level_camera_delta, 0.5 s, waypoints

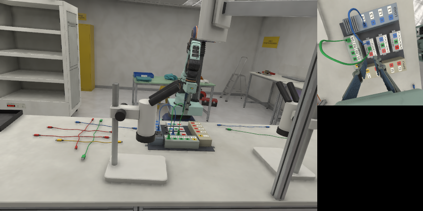R 198 401 1188, -6 100 -1, -9 0 100, 26. Base. Camera 606, 2 31 95, 100 -8 0

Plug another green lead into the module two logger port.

R576429517500508506510 B500500500
